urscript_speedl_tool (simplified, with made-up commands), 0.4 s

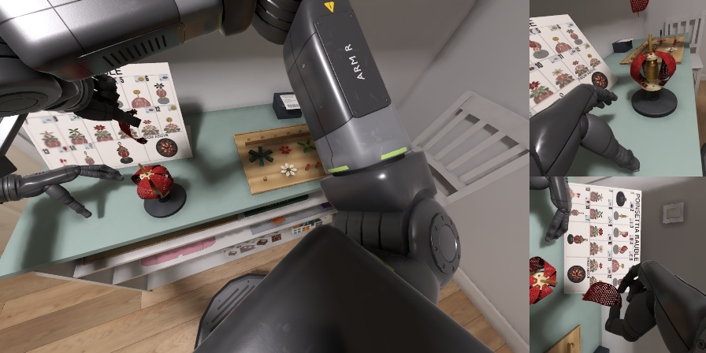R -256 231 308, 33 77 55, -86 -1 52, 12, tips 18 27 107, 18 65 108, 7 44 68, -10 41 61, -21 40 55. L -413 448 249, 54 84 -1, -46 29 -84, 96, tips 15 12 123, 21 -106 124, 4 -106 125, -13 -107 122, -28 -104 102. Base. Head -43 49. Camera 1308, 6 80 60, 100 -7 0

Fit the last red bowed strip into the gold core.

right: speedl(in_tool([0.208, 0.043, -0.073, 0.35, 0.02, 0.44]), a=5)
right: rq_move(231)
right: set_thumb([0.000, 0.000, 0.000])
right: set_index([0.000, 0.000, 0.000])
right: set_middle([0.000, 0.000, 0.000])
right: set_ring([0.000, 0.000, 0.000])
right: set_little([0.000, 0.000, 0.000])
left: speedl(in_tool([0.000, 0.002, -0.001, 0.00, 0.00, 0.00]), a=5)
left: rq_move(0)
left: set_thumb([0.000, 0.000, 0.000])
left: set_index([0.000, 0.000, 0.000])
left: set_middle([0.000, 0.000, 0.000])
left: set_ring([0.000, 0.000, 0.000])
left: set_little([0.000, 0.000, 0.000])
set_base([0.000, 0.000, 0.000])
set_head([0.00, 0.00])
